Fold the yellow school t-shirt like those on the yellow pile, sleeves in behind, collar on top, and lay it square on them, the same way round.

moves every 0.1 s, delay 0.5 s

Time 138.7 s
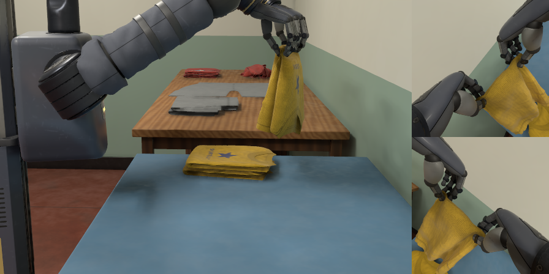C513 R554525606520598503598480502003t520541623i522560626m504557625r487552622l473555609e510490524 L565525638511598482422520559003t515460623i521442625m504442625r487446622l472445609e472514679

hold
hold
hold
hold
hold
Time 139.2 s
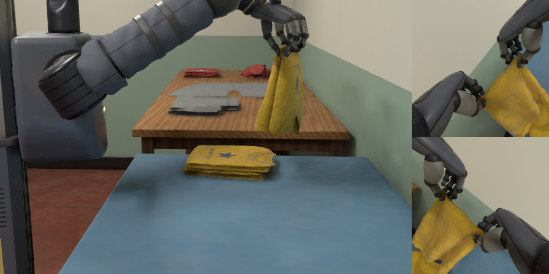C513 R554525606520598503598480502003t520541623i522560626m504557625r487552622l473555609e510490524 L565525638511598482422520559003t515460623i521442625m504442625r487446622l472445609e472514679

hold
hold
hold
hold
hold
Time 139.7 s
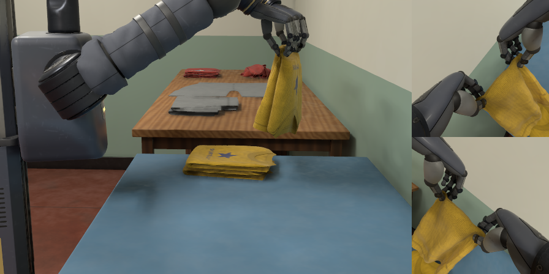C513 R554525606520598503598480502003t520541623i522560626m504557625r487552622l473555609e510490524 L565525638511598482422520559003t515460623i521442625m504442625r487446622l472445609e472514679

hold
hold
hold
hold
hold
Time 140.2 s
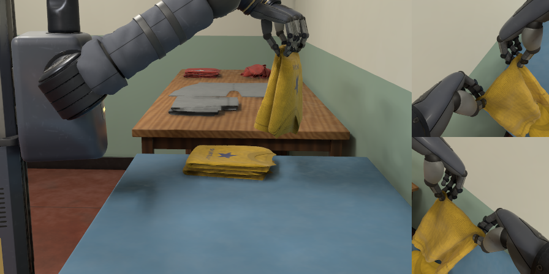C513 R554525606520598503598480502003t520541623i522560626m504557625r487552622l473555609e510490524 L565525638511598482422520559003t515460623i521442625m504442625r487446622l472445609e472514679

hold
hold
hold
hold
hold
hold
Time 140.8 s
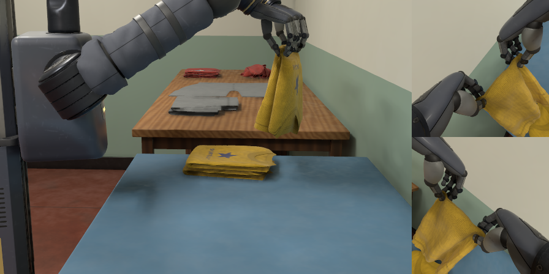C513 R554525606520598503598480502003t520541623i522560626m504557625r487552622l473555609e510490524 L565525638511598482422520559003t515460623i521442625m504442625r487446622l472445609e472514679

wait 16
R504501498500499499500 L503501498500499499500
R509503497500498499500 L507502497500498498500
R513504495500497498500 L509504496500497498500
R516505494499496498500 L510505496499496498500
R516506494499495497500 L511506496499495497500
R517507494500495497500 L511507496499495497500
R517508493500494497500 L511508495499495497500
R517509493499494497500 L512509494499494497500
R517509493499495497500 L511509495500494496500
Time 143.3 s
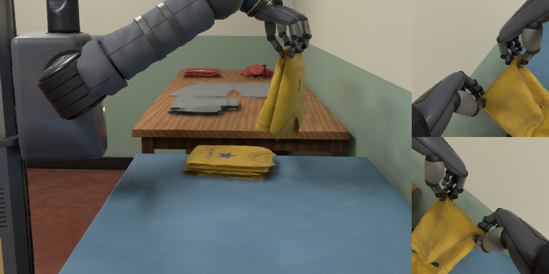C513 R558526605522598504597478505003t520541623i522560626m504557625r487552622l473555609e511492521 L568526637514597482420522556003t515460623i521442625m504442625r487446622l472445609e473515679

R516509495500495497500 L509509496500495496500
R513510495500495497500e503505491 L507510497499495497500
R511510496499496497500 L506510497499496497500
R508509497500497497500 L504510498500497497500
R505510498500497497500 L502510499500497498500
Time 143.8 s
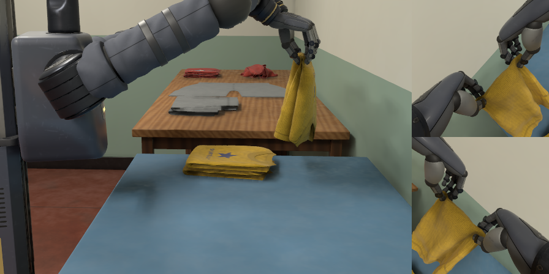C513 R568531601526596504595473515003t521541623i522561626m504557625r487552622l473555609e515497515 L575531634521596482416527547003t515460623i521442625m504442625r487446622l472445609e474517678

R501511499500497498500 L499511499500497499500e494501505
R498513499500498498500 L496512500500498498500e493502507
R495514499 L493513500500499498500e490504509
R494514500500499499500 L491515501500499499500
R492514501500499499500 L490515501500499499500
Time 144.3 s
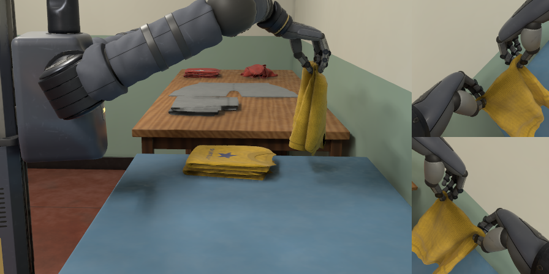C513 R574536599531595506592469523003t521541623i522561626m504557625r487552622l473555609e516500511 L579536633528595483415532540003t515460623i521442625m504442625r487446622l472445609e473519679

R490514501500499499500 L489514500500499499500
R489512500500499499500 L489512501500499499500
R489509500 L489509501
R489506500 L488506501
R488504500 L487503500
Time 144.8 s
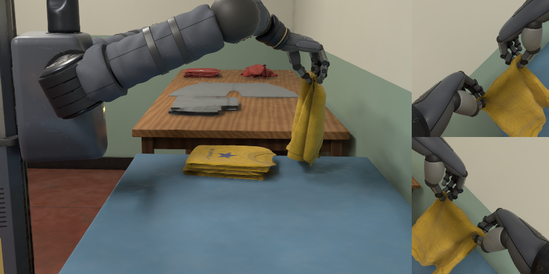C513 R573543599533594507590466526003t521542623i522561626m504557625r487552622l473555609e518503510 L576544633531594484414535538003t515460623i521442625m504442625r487446622l472445609e469521684

R486502501 L486502501
R484501501e498495501 L485502501
R483501501e498495501 L484501501500500501500
R483502501e498495501 L483501501
R482502501 L482501501
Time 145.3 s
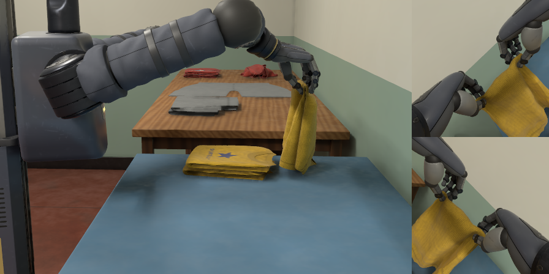C513 R566549600534594507590465527003t521542623i522561626m504557625r487552622l473555609e518504509 L569549633532593484414536537003t515460623i521442625m504442625r487446622l472445609e463523688

R482501501499500501500 L482502501
R482501501 L482501501500500501500
R482502501500500501500 L482502501
R483502501 L483502501e486499506
R484502501 L484503501e487498505
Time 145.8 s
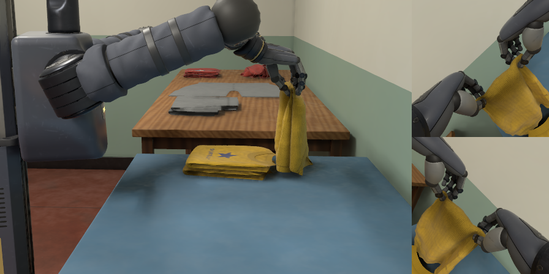C513 R558550600534594507590465526003t521542623i522561626m504557625r487552622l473555609e517502509 L561550634532594484414535537003t515460623i521442625m504442625r487446622l472445609e456524692

R484504501 L484504501500500501500
R483506501500500501500 L483506501
R483508501 L483508501
R483510501i499483494e500500505 L483510501
R483511501500499501500e499499506 L483511501500500501500
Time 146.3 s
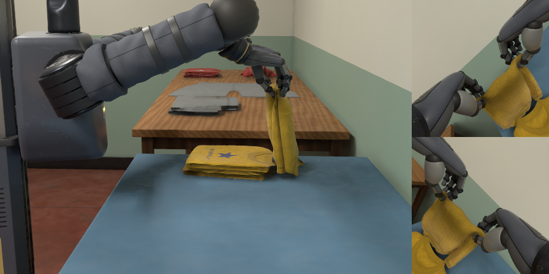C513 R549551601533594507590466527003t521542623i522561626m504557625r487552622l473555609e517501511 L551551635531594484414535536003t515460623i521442625m504442625r487446622l472445609e449524696

R484510501m500493497l500499500 L484511501
R485510500t497520491i498483494 L485510501
R487510500 L487509501
R491508501 L490508500500500501500
R493506501500500501500 L494506500
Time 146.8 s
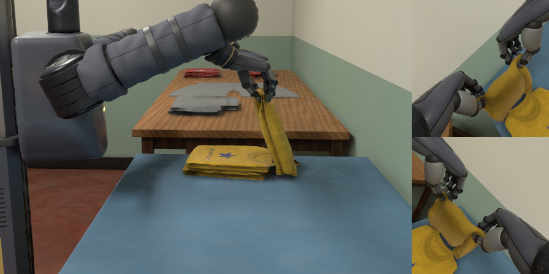C513 R538556602532594507590467527003t521541623i522561626m504557625r487552622l473555609e517501514 L541556635530594484413534536003t515460623i521442625m504442625r487446622l472445609e441526699

L497503500
hold
Rt498521491
hold
hold
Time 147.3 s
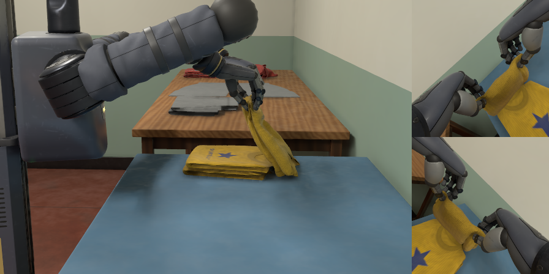C513 R533560602532595507591467527002t521541623i521561626m504557625r487552622l473554609e517502517 L535560636529594485413533536003t515460623i521442625m504442625r487446622l472445609e436528700

Rr500499500
Ri499482493
hold
R498501499 L499501500
R495504500 L496504500
R492507500 L492507501
R490510501 L489510501
R487512501 L487512501
R486514500 L486513501
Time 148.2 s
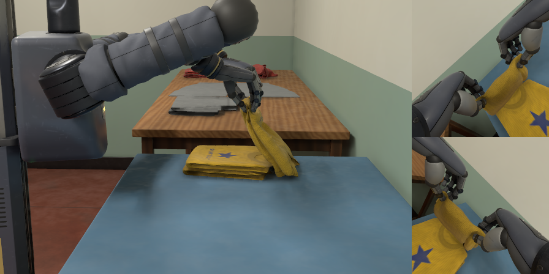C513 R532561602531595507591468527002t521542623i521561626m504557625r487551622l473554609e517503517 L535561636529594485413533536003t515460623i521442625m504442625r487446622l472445609e436528700

R485515500e500504511 L485514501500500501500
R484515501500500501500e499504513 L484515501
R484515501 L483515501
R484515501 L484516501
R484515501 L485515501
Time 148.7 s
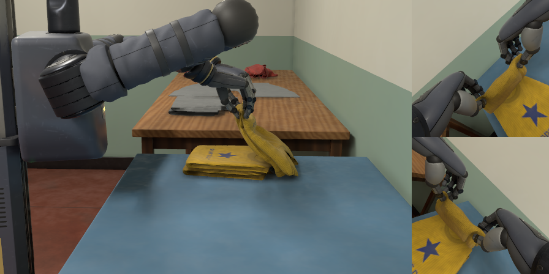C513 R526567603531595507591468527002t521542623i521561626m504557625r487551622l473554609e518505520 L529567636529594485413533536003t515460623i521442625m504442625r487446622l472445609e430531701

R486513501500500501500 L486513501500500501500
R488512500 L488512501
R488511500 L489511500
R489511500 L489511501500500501500
R489511501 L488511501
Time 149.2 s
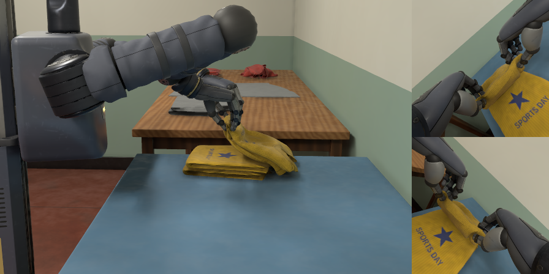C513 R517575603530595507591469527002t521542623i521561626m504557625r487551622l473554609e518509527 L520575637528595485412532536003t515460623i521442625m504442625r487446622l472445609e422533702

R489511501500500501500e501516508 L489511501
R489511500e503524506 L489511500
R489511500e503526506 L490511500500500501500
R490510500e502522505 L490510500
R491509500e502518503 L491509500
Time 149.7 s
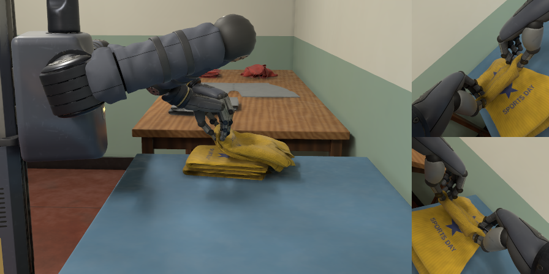C513 R511581604530595507591469527002t521542623i521561626m504557625r487551622l473554609e518513533 L514581637527595485412531536003t515460623i521442625m504442625r487446622l472445609e416535702

R492507500500500501500e500516504 L492507501
R494506501e500515503 L494506501
R496505500e499514503 L496505500
R497503500e500510501 L497503500
Re500506500
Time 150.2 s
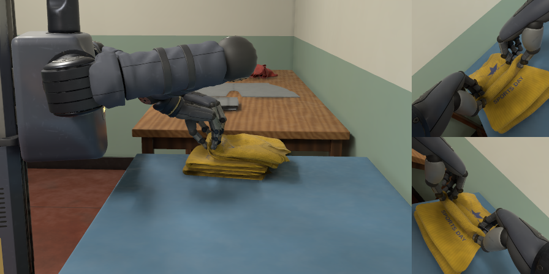C513 R506587604529595507592470527002t521542623i521561626m504557625r487551622l473554609e519525535 L508587638526595485412530536003t515460623i521442625m504442625r487446622l472445609e412536702

hold
L500500500
hold
hold
hold
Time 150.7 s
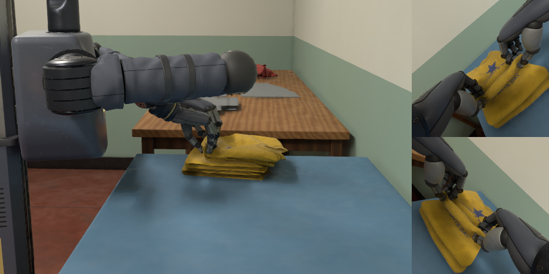C513 R503589605528596507592471527002t521542623i521561626m504557625r487551622l473554609e519531536 L506589638526595484412530536003t515460623i521442625m504442625r487446622l472445609e410535702

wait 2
R497501500 L498500500500501501500
R495501500500501501500e500510502 L496501500
R493502501e499516503 L494502501500501501500
R492502501500501502500e499517502 L493502501500501502500
R491502501501501502500e498516503 L493502501500501502500
R492502500e498514503 L493502501
R493502501500501501500e498514503 L494502500501501501500
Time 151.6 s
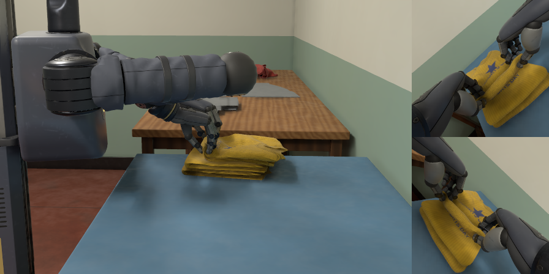C513 R503589605528596507592471527002t521542623i521561626m504557625r487551622l473554609e519533537 L506589638525595484412529537003t515460623i521442625m504442625r487446622l472445609e409535702

R494501501e499511502 L495500500t501493498
R496501500500501502500t497514494i500486495m500495498r500502500l500502500e500510499 L497501501500500503500t500496499i500504499m500502499r500499500l500498500
R497500499501500504500t495502499i500494498m500500499r500507500l500506500e501512494 L498500502500500505500t500504501i500499500m500498500r500494500l500494500
R498499499501500506500t494491501i500501499m500506500r500511500l500508500 L498499501500500506500t500508501i500496500m500496500r500491500l500492500
R498500498500500507500i500500499m500504500r500508500 L498499500501500506500t500508501l500493500
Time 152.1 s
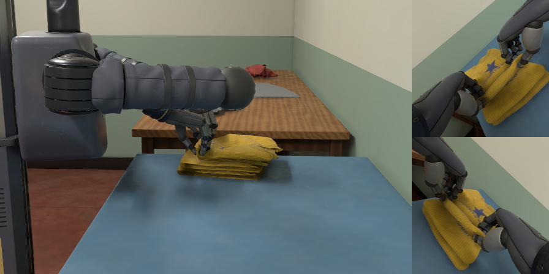C513 R499590605526596508593473525002t521541623i521561626m504557625r487551622l473554609e518541538 L502591639523596484412527538003t515460623i521442625m504442625r487446622l472445609e406535701

R498499498500500507500t495488500i500505499m500508500r500508500l500507500 L499499501501500506500t500510500i500493500m500493500r500493500l500493500
R498498499501500507500t497492500i500503499m500505500r500504500l500505500 L499498501501500507500t500505500i500496500m500495500
R498498499501500507500t499492499i500507499m500506500r500506500l500508500e503499492 L498498501501500507500t500505500i500495500m500495500r500494500l501494500
R498498499501500507500t500497500i500504500 L498498501501500507500t500503500i500496500m500497500r500495500
R497497499501500506500t501497500i500505500m500504500r500506500l500506500e504493493 L497497501500500507500t500504500i500496500m500496500r500495500l500495500
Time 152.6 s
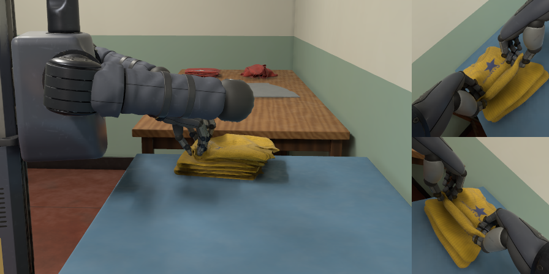C513 R496591605517598508595481524013t516534624i521562626m504561625r487561621l473561609e519546536 L500591639514598485410519539014t515467624i521438625m504438625r487439622l472437609e407535702

R497498499501500506500i500502501 L497497500500500507500
R499498500500500504500e502493497
Re501496499 L500500500
R500500500
hold
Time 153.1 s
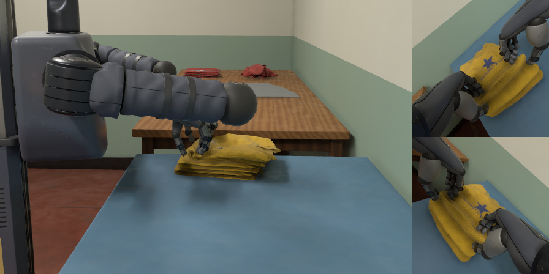C513 R495590605505599510597493524029t514524624i521569625m504568625r487569621l473570610e520546532 L499590640502599486408507539028t515475624i521431625m504431625r487431622l473429609e411535702

hold
hold
R499500500t500497500i500503500m500503500r500502500l500503500e499495503 L499500499t500503500i500497500m500498500r500498500l500497500
R498500501500500499500t500496500i500504500m500504500r500504500l500505500e500491504 L498500498500500499500t500505500i500495500m500496500r500496500l500496500
R498500502500500497500t500496500i500504500m500504500 L498500498500501497500r500496500l500496500
